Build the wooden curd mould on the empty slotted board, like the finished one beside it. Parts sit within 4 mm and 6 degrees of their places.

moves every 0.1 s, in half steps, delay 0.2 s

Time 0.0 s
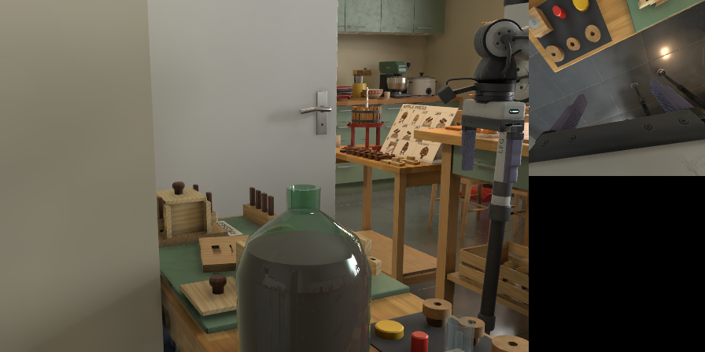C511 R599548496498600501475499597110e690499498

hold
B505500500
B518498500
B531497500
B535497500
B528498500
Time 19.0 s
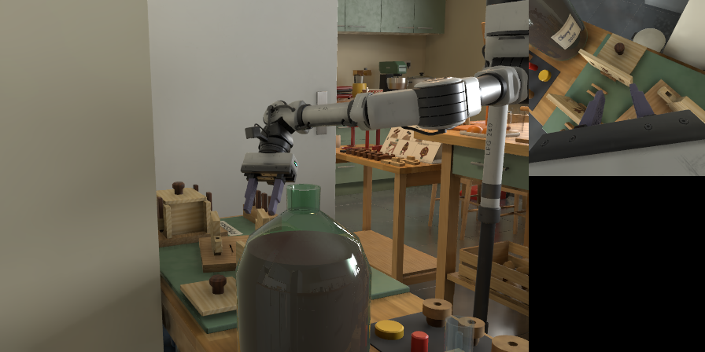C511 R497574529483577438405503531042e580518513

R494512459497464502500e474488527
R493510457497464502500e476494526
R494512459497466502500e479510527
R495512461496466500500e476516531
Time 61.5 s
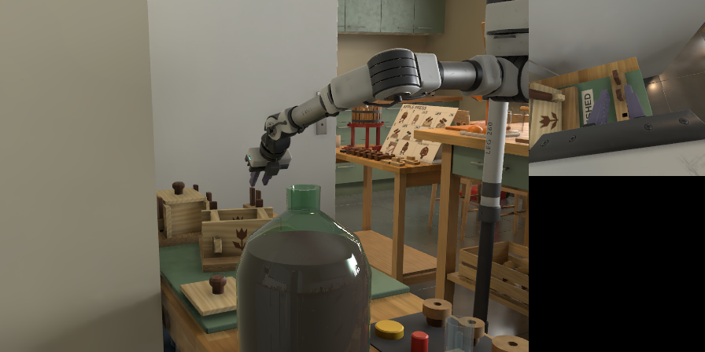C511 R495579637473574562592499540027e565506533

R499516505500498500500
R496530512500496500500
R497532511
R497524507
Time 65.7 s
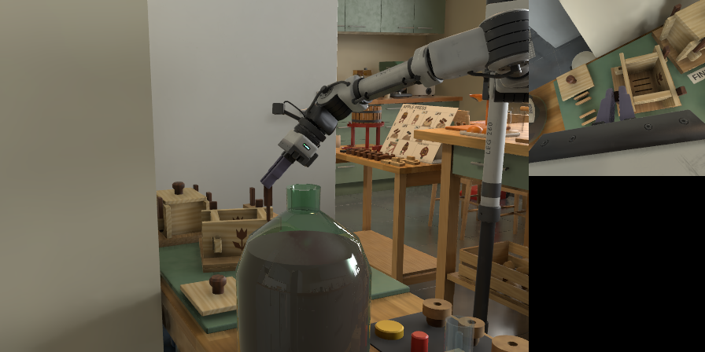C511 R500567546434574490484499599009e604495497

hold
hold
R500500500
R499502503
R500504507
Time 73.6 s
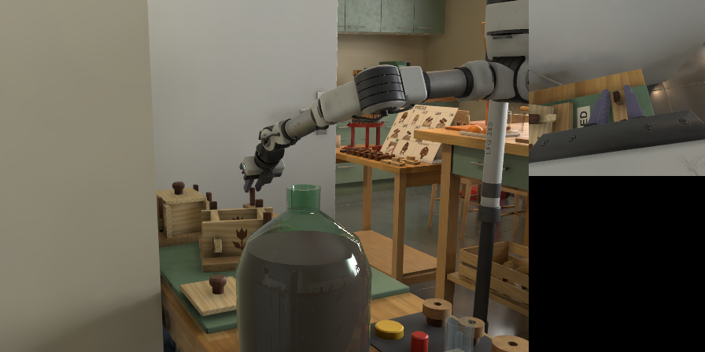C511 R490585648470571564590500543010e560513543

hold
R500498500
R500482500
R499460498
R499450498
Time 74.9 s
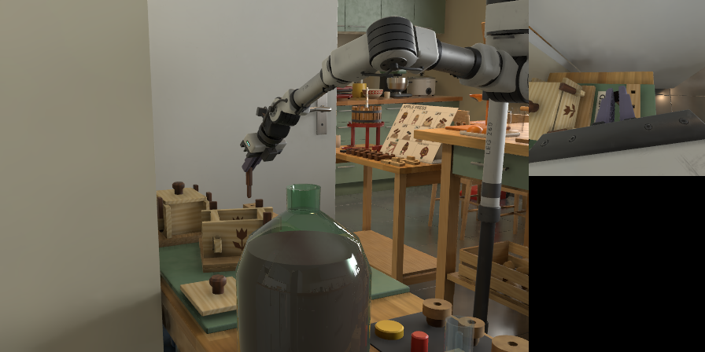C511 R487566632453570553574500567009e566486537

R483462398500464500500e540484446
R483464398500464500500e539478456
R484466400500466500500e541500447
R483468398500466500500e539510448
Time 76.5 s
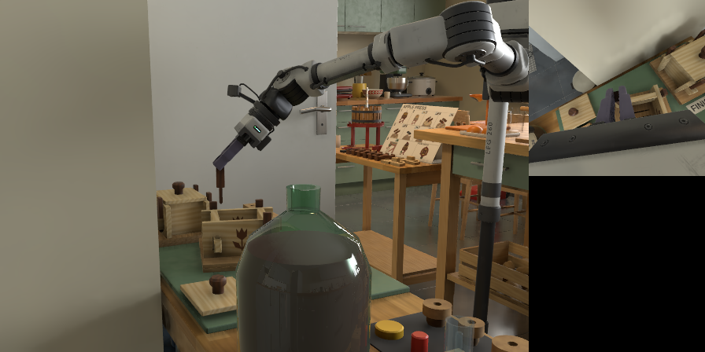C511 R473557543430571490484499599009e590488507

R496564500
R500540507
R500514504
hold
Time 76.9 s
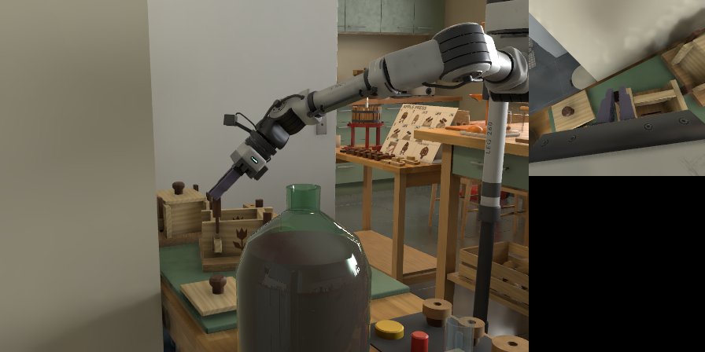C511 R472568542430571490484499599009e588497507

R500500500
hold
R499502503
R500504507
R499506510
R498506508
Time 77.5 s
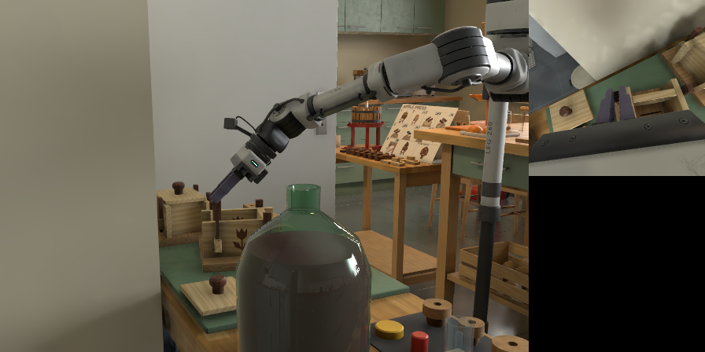C511 R472569543430571490484499599009e588497507

R498508504
R500510500
R500510500
R501510502
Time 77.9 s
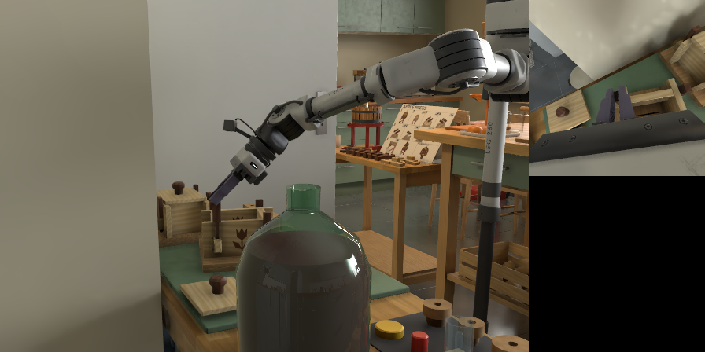C511 R472571544430571490484499599009e587499507

R501512502
R500512500
R500510500
R500510500
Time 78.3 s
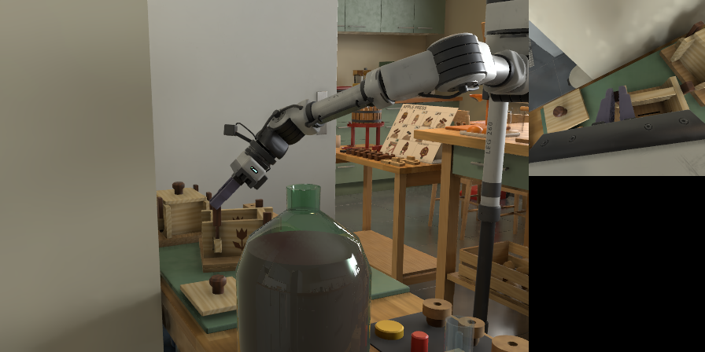C511 R472573544430571490484499599009e587500507

R500512500
R500510500
R501510502e498502501
R501510502e497504502
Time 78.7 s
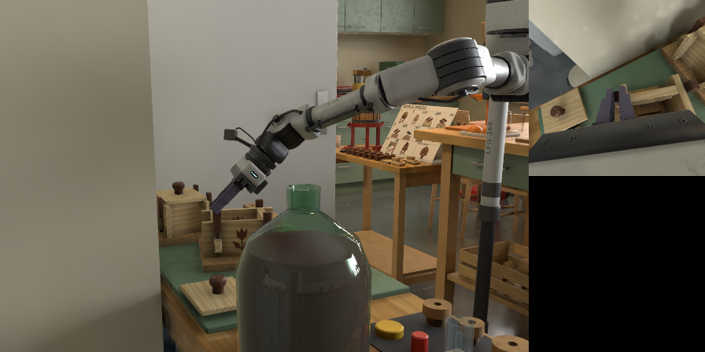C511 R472575544430571490484499599009e586502507

R498512501e498506501
R500512500e498508501
R500510500e500508500
R500510500e500508500
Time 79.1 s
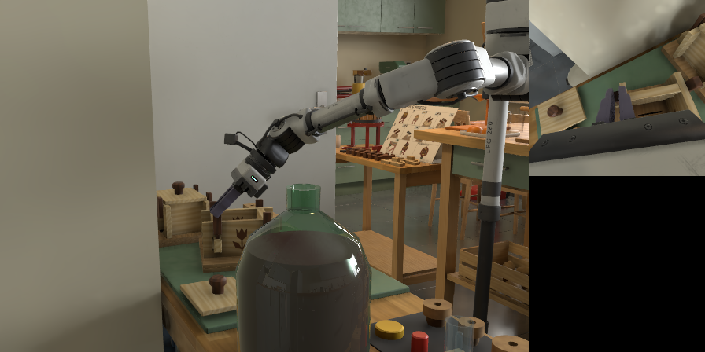C511 R472578544430571490484499599009e586503508

R500506500e498504501
R500504500e498500501
Re498500501
hold
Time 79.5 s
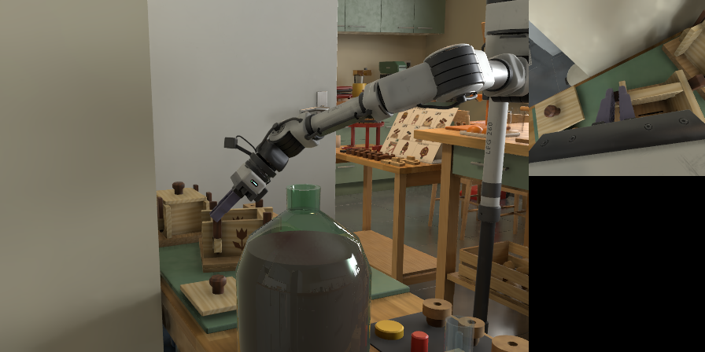C511 R472579544430571490484499599009e586504508

R500504500500500500515
hold
hold
hold
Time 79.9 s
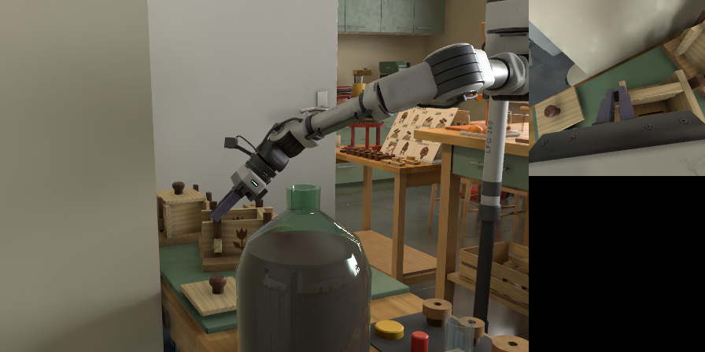C511 R472579544430571490484499599009e586504508

hold
hold
R500498500
R506480499500496500500
R512456497500494500500
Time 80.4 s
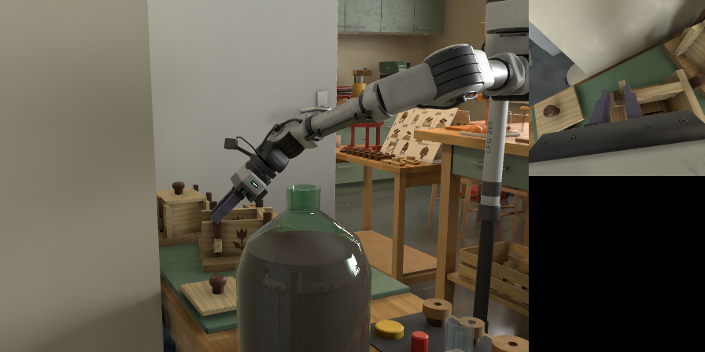C511 R472580544430571490484499599024e586504508

R516452488500486500500
R517462474500476500508e506472499
R513480459500470500500
R511494449500466500516
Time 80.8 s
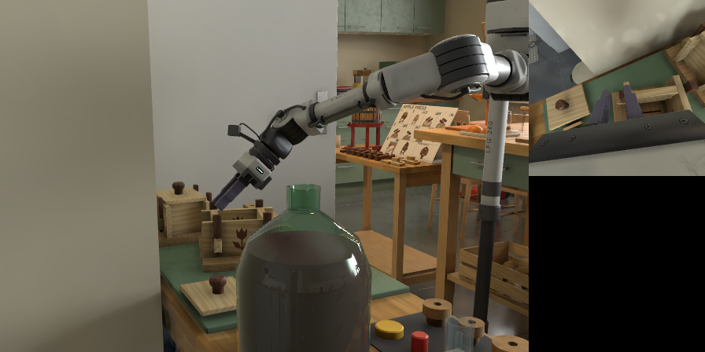C511 R475571541432571482473499596024e588499507

R509506441500464500500
R507516438500464500508
R504524437500464500500
R505528434499464498508e487514510
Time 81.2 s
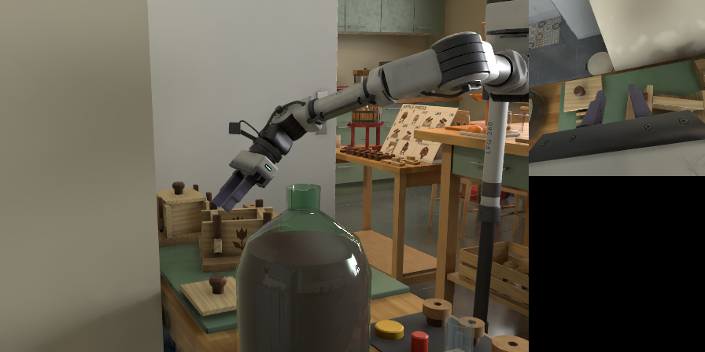C511 R477571529439571465449499586048e588500507

R505530434499464498500
R504532437500464500500
R504536437500466500500
R504540437498466501500
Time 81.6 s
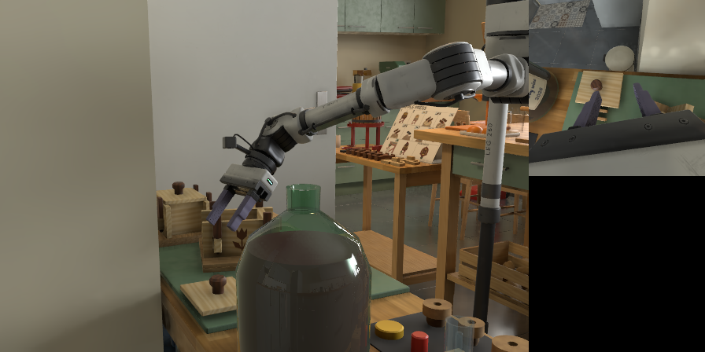C511 R478578515451572450428499569056e584505509

R502540441498464501500
R502540445500464500500
R502534457500470500500
R501526471500476500500
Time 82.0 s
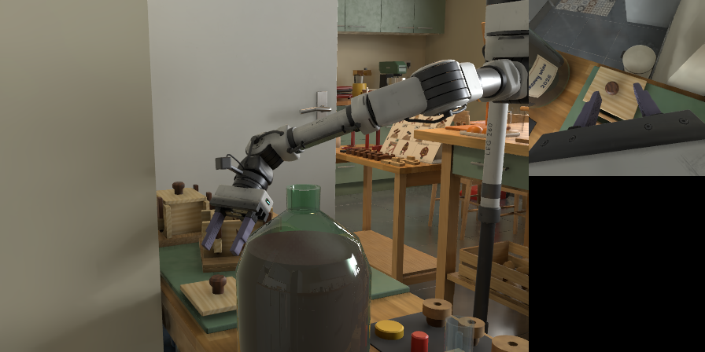C511 R479587502466572439412499547056e580513513

R501514486500486500500
R500504496
hold
hold
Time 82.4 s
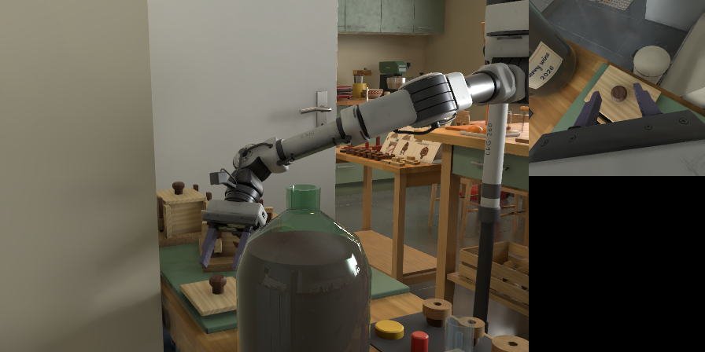C511 R479591497474572435407499537056e577517517

R496520493
R492538486
R493542488
R496532493
R498516497
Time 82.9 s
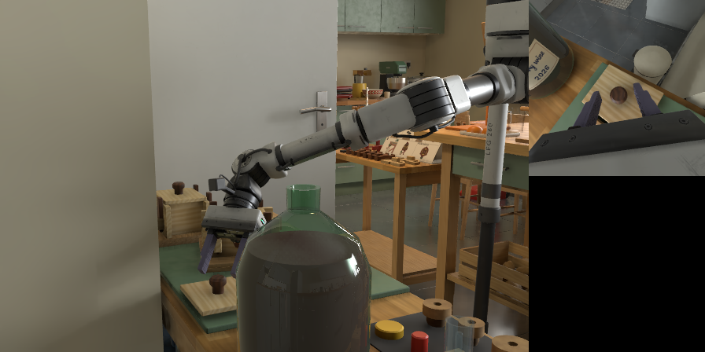C511 R477597495474572436407499537056e576521519

R499504498
R500500500
R500500500500500500467
R500500500
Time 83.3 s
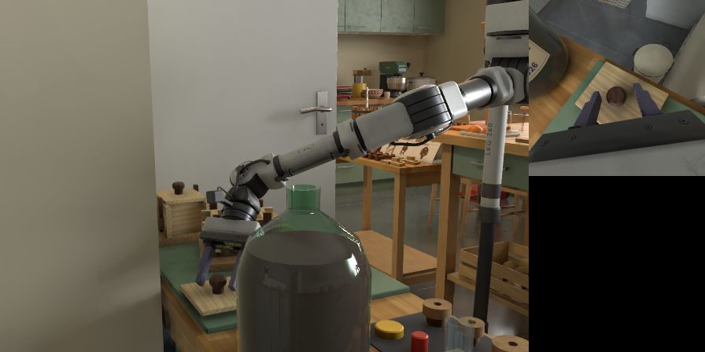C511 R477599495474572435407499537056e576522519

hold
hold
hold
hold
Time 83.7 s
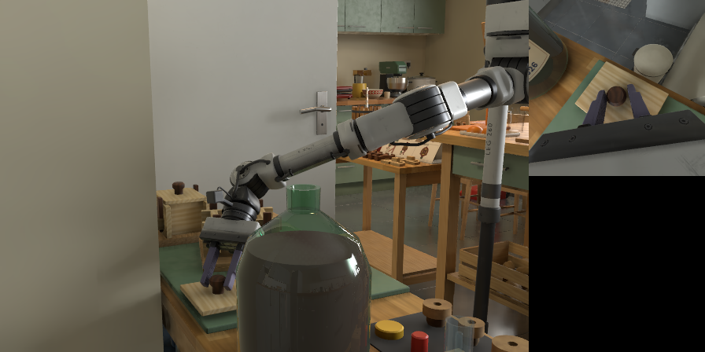C511 R477599495474572435407499537031e575522520

R500494500
R499468503500506500500
R500440507500516500490
R499428517500526500500
R499432529500532500500
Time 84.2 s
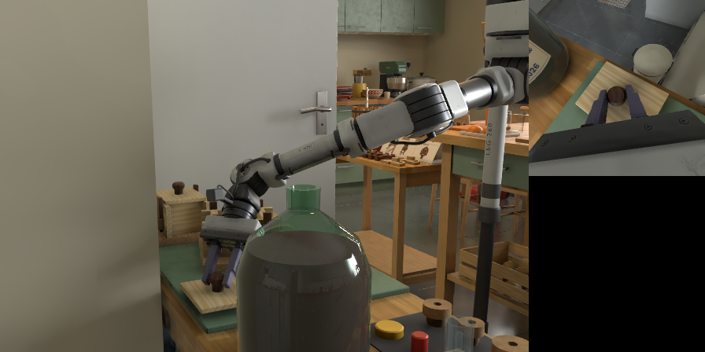C511 R477593496470572437409499542031e578518516

R499442538500536500500
R500450542500538500500
R502454546500536500500e528458476
R502460550500536500500e528456481
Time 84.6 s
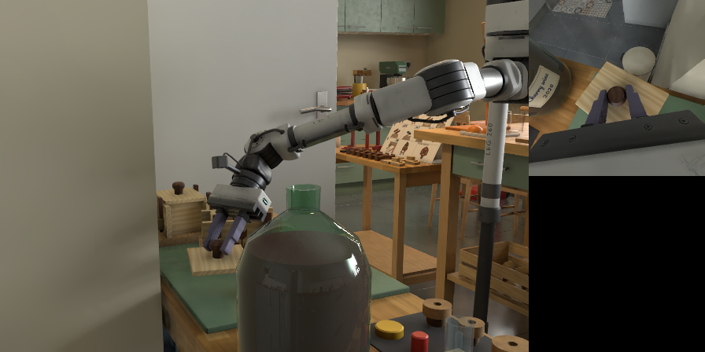C511 R477581502456571445421499562031e585508508

R501464553500536500500e525468483
R501468553500536500500e527472483
R501468553501538502500
R505476555502538499500
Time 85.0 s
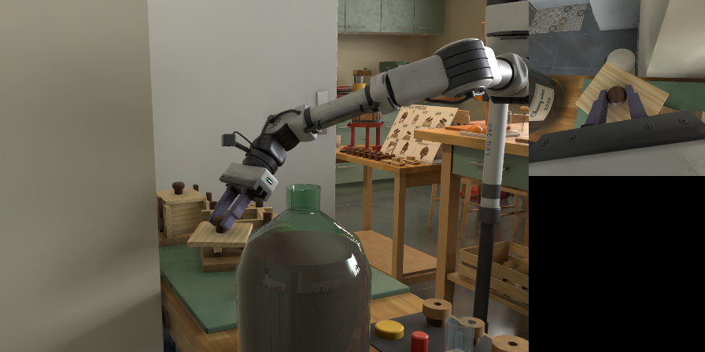C511 R477571515441571461444499583031e591500504

R504476556500536500500
R504478556500536500500
R505480555500536500500
R505482555500536500500
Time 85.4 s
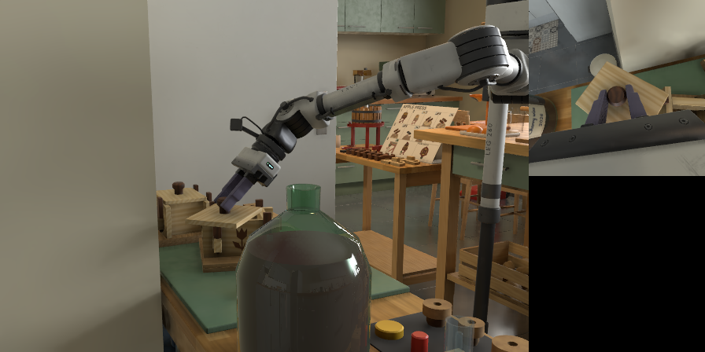C511 R478566527433571479470499595031e595495502

R506486557500538500500e508480498
R506488557500538500500e505474501
R506492557500536500500
R508496556502536499500
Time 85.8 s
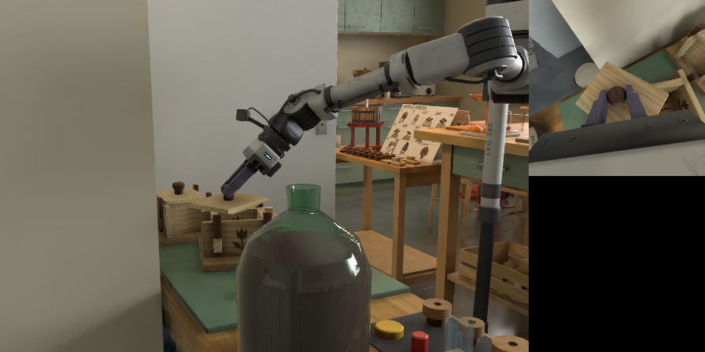C511 R480562539429571499498499600031e597491501

R507496554502536499500
R508498551500536500500
R508504551500538500500
R508510549500538500500
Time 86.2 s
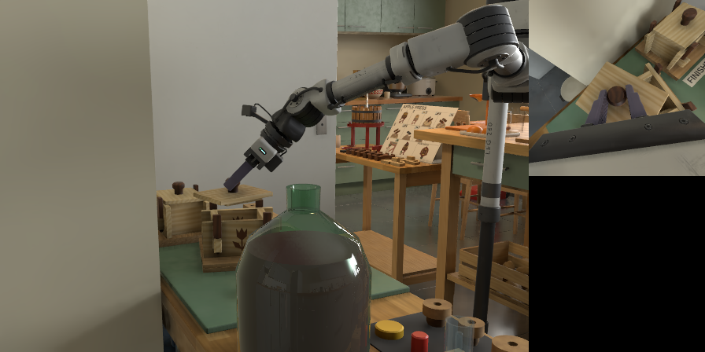C511 R481562550431571516521499598031e597488503

R508516544500536500500
R508522540500536500500
R506528529501532502500
R503528517501524502500
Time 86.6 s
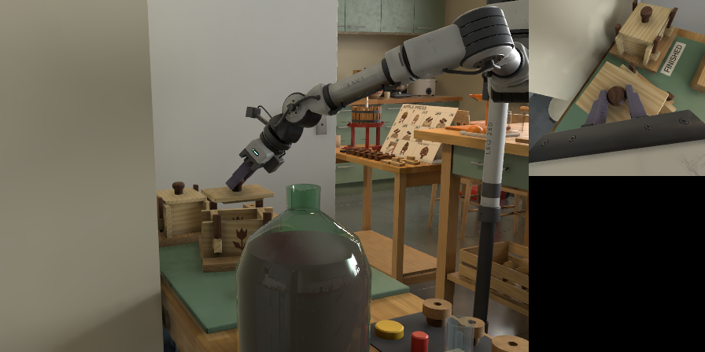C511 R483565561439571536550499586031e595494502

R502518508500514500500
hold
R503500501
hold
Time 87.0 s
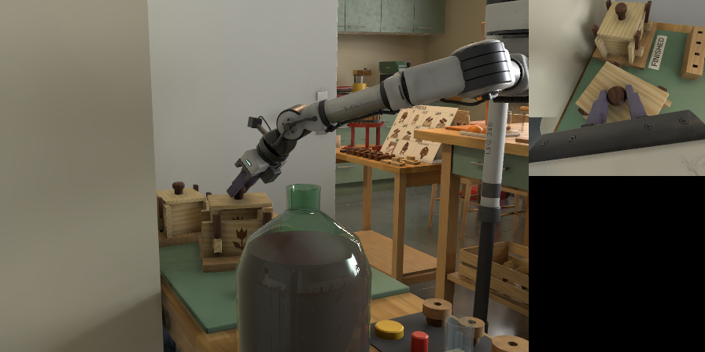C511 R483569564444571543560499580031e595503501

hold
R500504500
R500508500498500501500
R500510500
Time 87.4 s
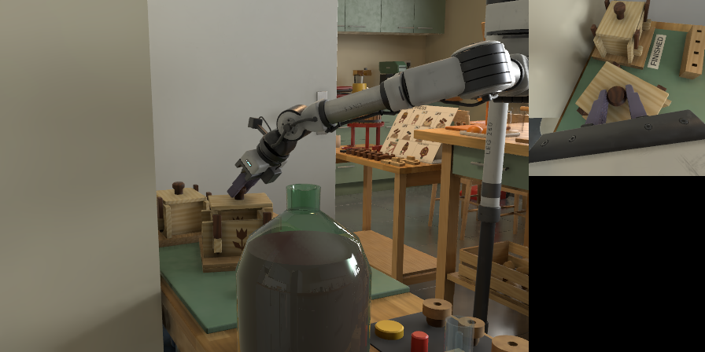C511 R484569564444571543560499580031e595503501

R500510500
R500510500
R500510500
R500508500
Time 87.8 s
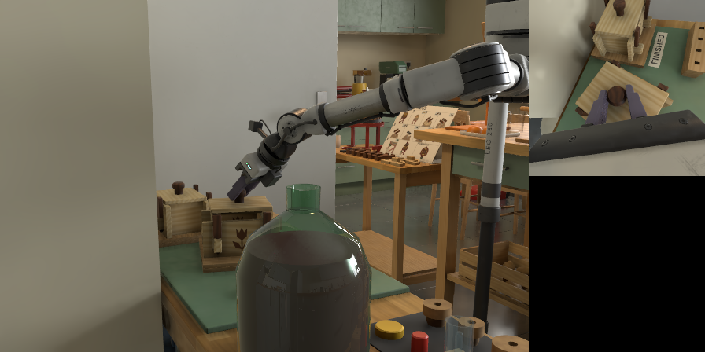C511 R484572564444571543560500580031e595504501

R500508500
R500510500
R500510500
R500510500
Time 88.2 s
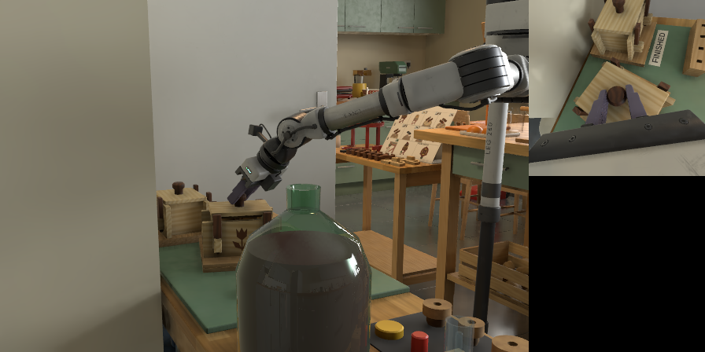C511 R484574564443571543560500580031e595505501

R500508500
R500506500
hold
hold
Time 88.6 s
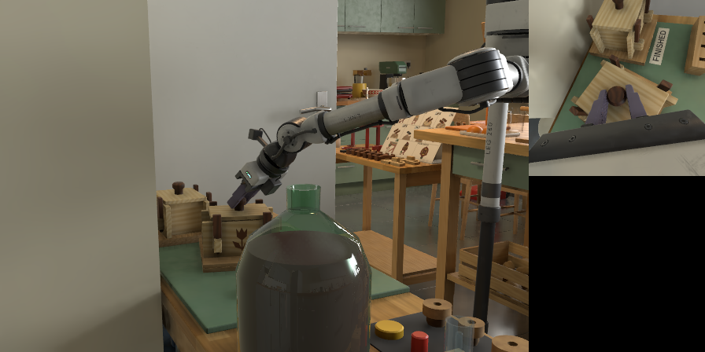C511 R483576564443571543560500580031e594506501

R500500500
hold
hold
hold
R500500500500500500521
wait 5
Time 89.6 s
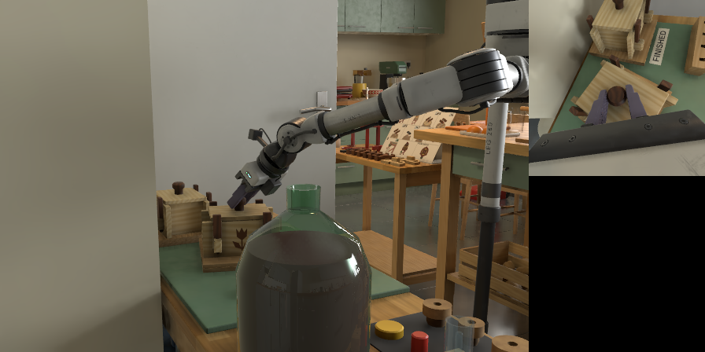C511 R483576564443571543560500580042e594506501

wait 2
R503492498
R509468492
R518446484500500500511
R532432476
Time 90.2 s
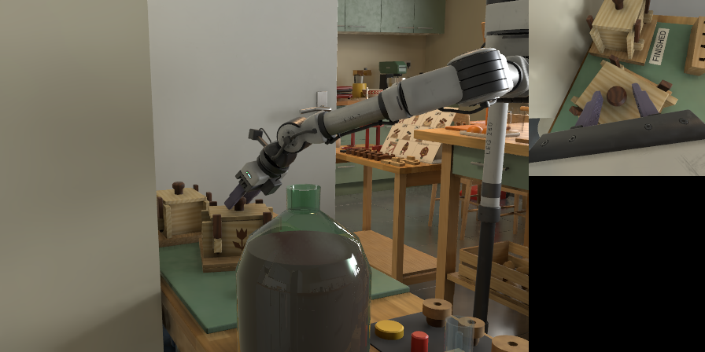C511 R484574563443571543560500580052e596504500

R542428470500500500522
R547430465
R543436467500500500511
R536448474
